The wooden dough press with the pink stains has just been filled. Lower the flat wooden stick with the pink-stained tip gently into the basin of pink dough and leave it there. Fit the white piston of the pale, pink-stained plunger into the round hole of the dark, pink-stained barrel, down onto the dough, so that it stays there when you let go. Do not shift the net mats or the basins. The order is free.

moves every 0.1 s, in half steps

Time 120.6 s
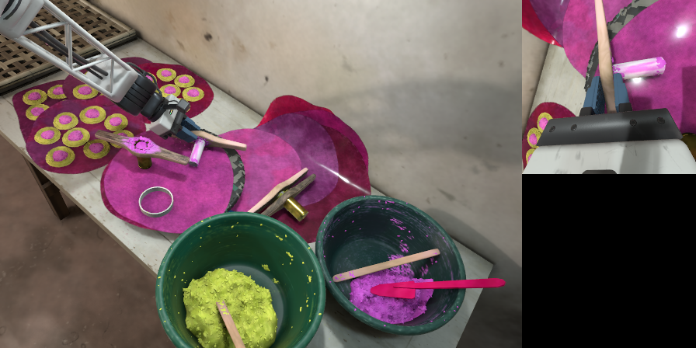C550 R477693440574567498481518404018e399540349

R501418502511498499500
R501406502516498501500
R496412502522496510500
R491436500523492520500
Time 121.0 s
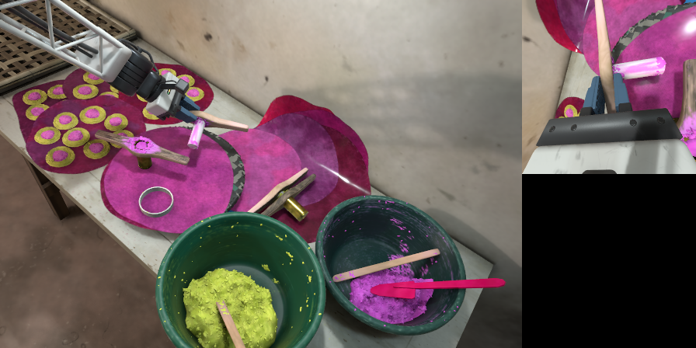C550 R476675440572569507482528406018e395529337

R490450498522488525500
R490456498525488526500
R484466494525488526500
R478474490526486523500
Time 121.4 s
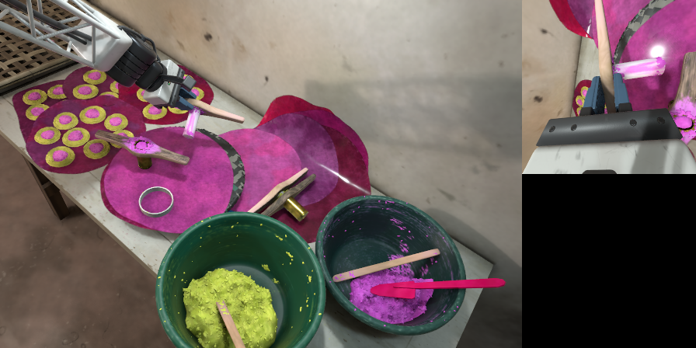C550 R474666440557578526483542411018e394521324

R476480487528486522500
R473482484528488522500
R475486483527488521500
R475486485525488517500
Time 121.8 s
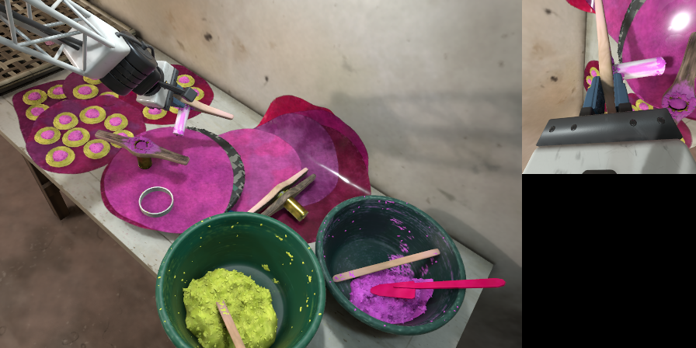C550 R468661437542578547484557420018e392515314

R479492488519492513500
R487494491514496507500
R492498493508498503500
R490500493508498503500
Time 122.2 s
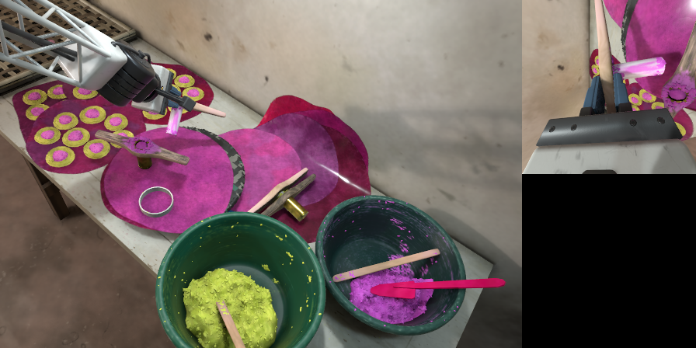C550 R465660435535575557483565425018e390515308

R490500493508498503500
R492498493508498503500
R492498493508498503500e487522471
R493498494508498503500
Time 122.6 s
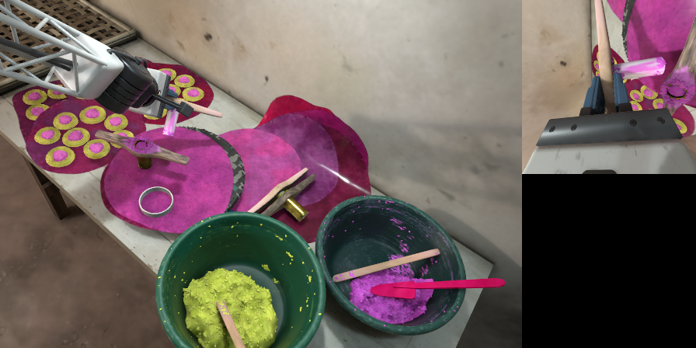C550 R463660433532572562483568429018e388519303

R493498494507498501500
R490496493507498501500
R487496491512498503500
R484496490515496504500e482530460
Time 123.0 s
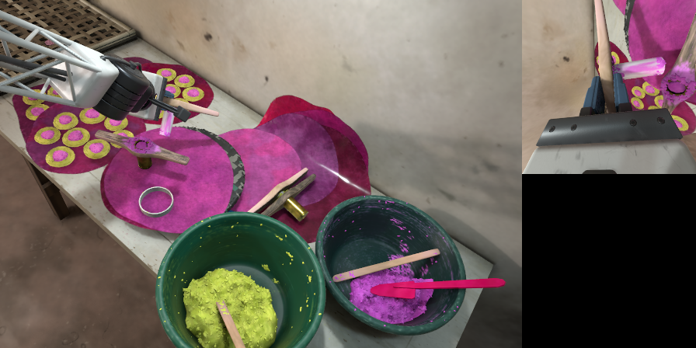C550 R461660432530568566482573434018e384525296

R483496488517496503500e483526464
R485496487517498503500e484524465
R483496486517498503500
R480496485521498502500e476534456
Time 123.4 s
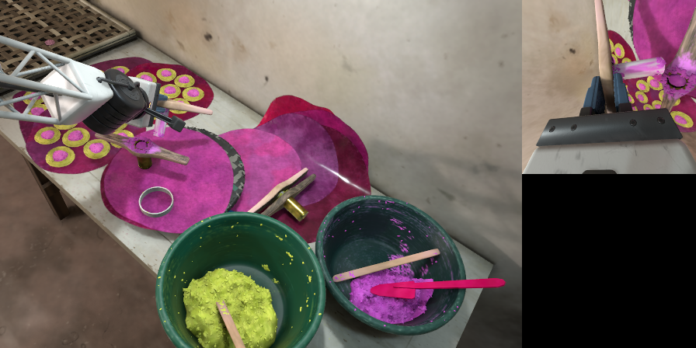C550 R457659429527560575482580443018e380530288

R479496483522500501500e476536456
R477498480526500499500e476532458
R471498476531502497500e476524462
R468496473535504495500e478522466
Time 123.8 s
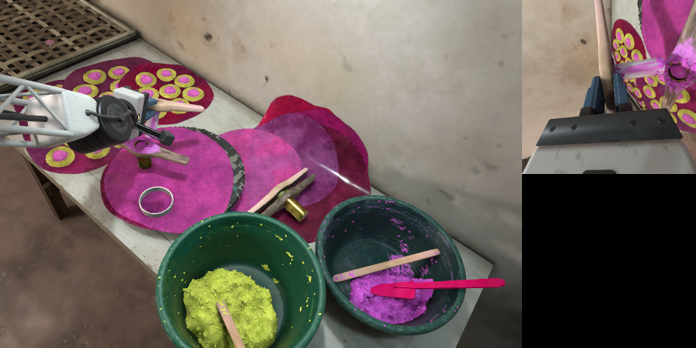C550 R452658425528544585482590459018e375537280

R469498470535506491500e475530465
R471502471534510487500
R472504473533512485500
R476506476530512484500
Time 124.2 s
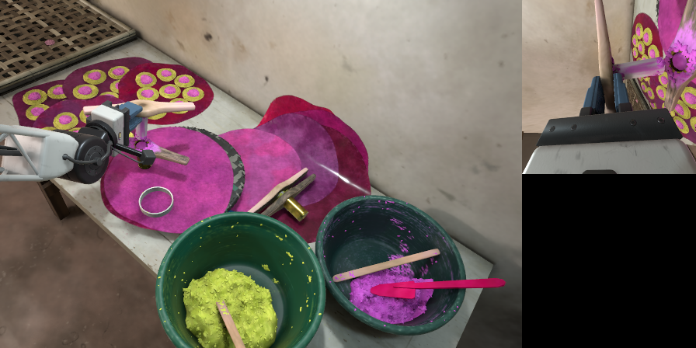C550 R446658419536519591489598484018e370544273

R485510481524514485500
R490510487518512485500
R492508493513510490500
R496510495508506494500
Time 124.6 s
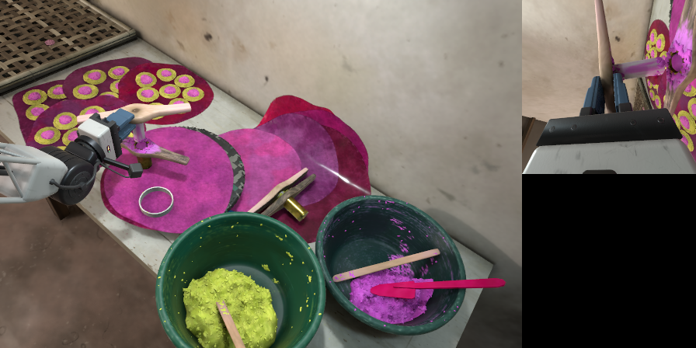C550 R443660416546502589499600498018e369549273

R499512498505504496500
R500514500
R498512501
R498510501
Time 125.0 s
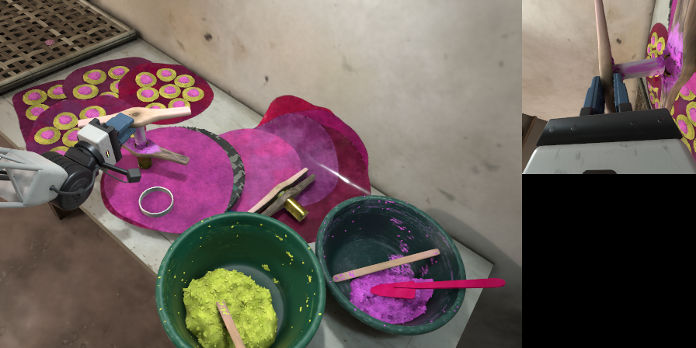C550 R443663416547500588500600500018e369551275

hold
hold
hold
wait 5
R500504500
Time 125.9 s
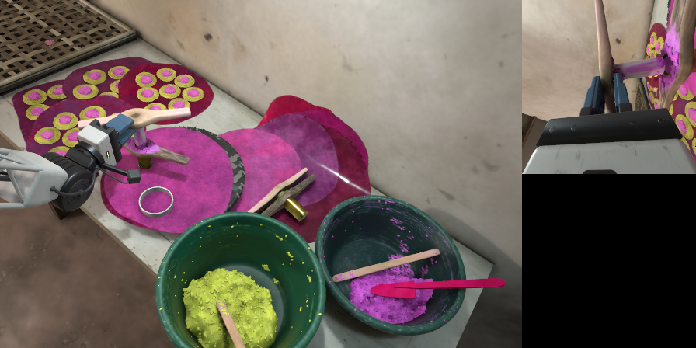C550 R443663416547500588500600500018e369551275

R500506500
R500506500
R500506500
R500506500
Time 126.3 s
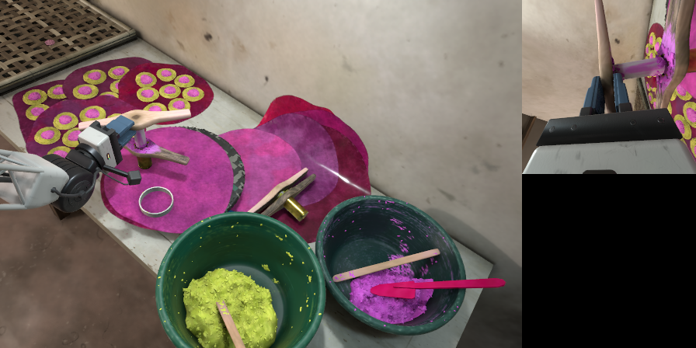C550 R443665416547500588500600500018e370552276

R500504500
R500504500
R500504500
R500504500
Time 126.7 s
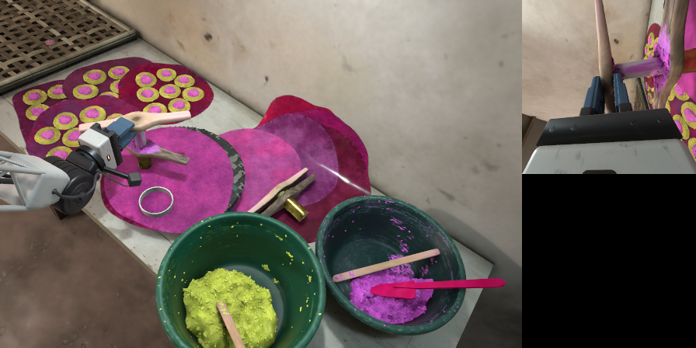C550 R443666416547500588500600500018e370552277

R500504500
R500504500
R500500500
hold
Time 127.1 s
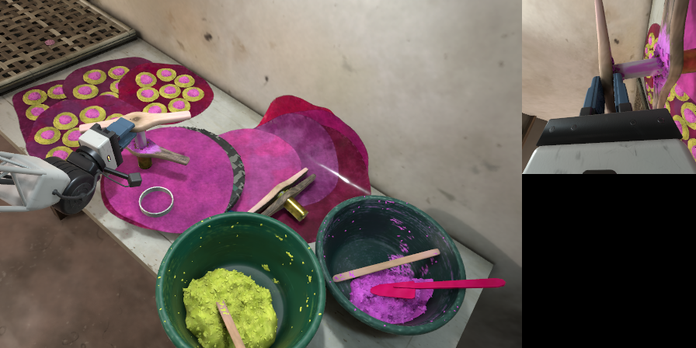C550 R443666416547499588501600500018e370552277

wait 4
R500500500500500500526
hold
hold
hold
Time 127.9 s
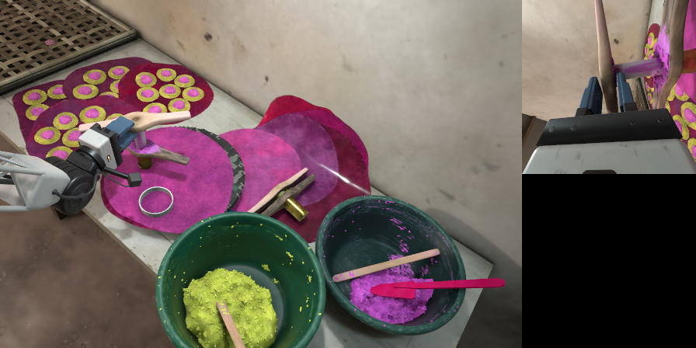C550 R443666416547500588501600500033e370552277

hold
hold
R499500498
R494500481
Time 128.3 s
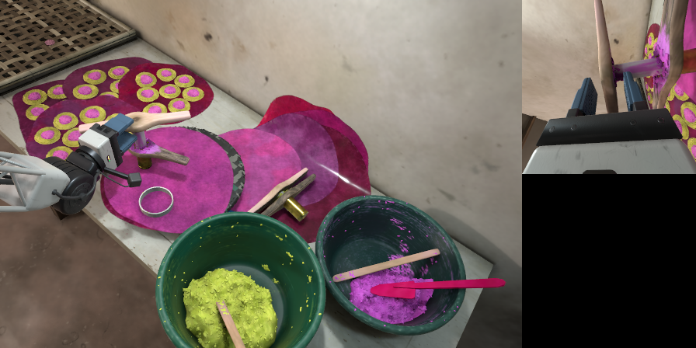C550 R442666415547500588500600500044e370552277

R485498458
R477492436
R472484425
R476470434
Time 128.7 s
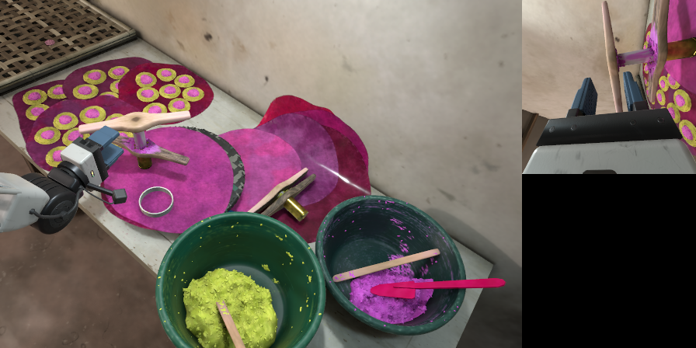C550 R437663402547499588501600500044e365549266

R484462450
R489464466
R492470477
R497484488
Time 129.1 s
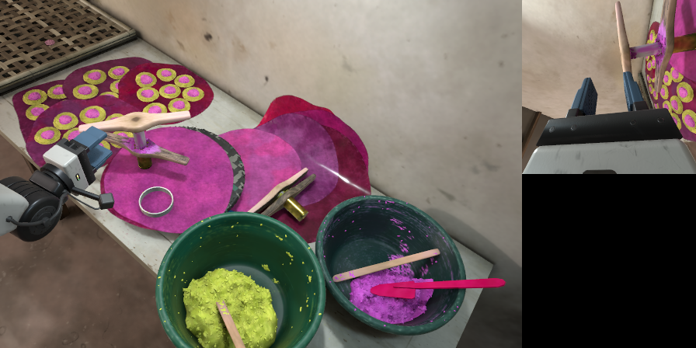C550 R435656395547499588500600500044e360544256

hold
hold
hold
hold
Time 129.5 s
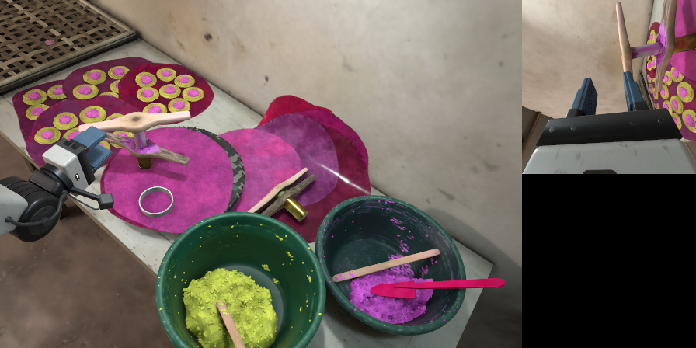C550 R435656395547500588500600500044e359544255

hold
hold
hold
hold
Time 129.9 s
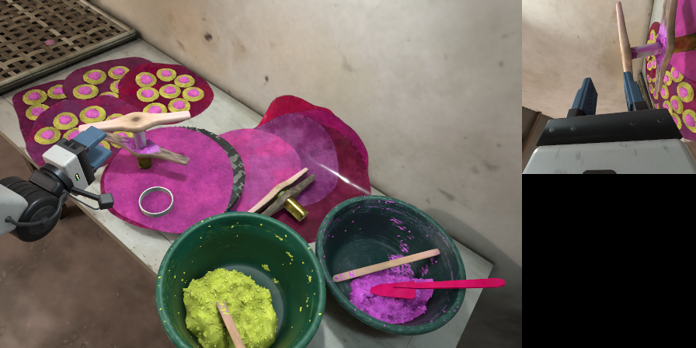C550 R435656395547500588500600500044e360544255

done
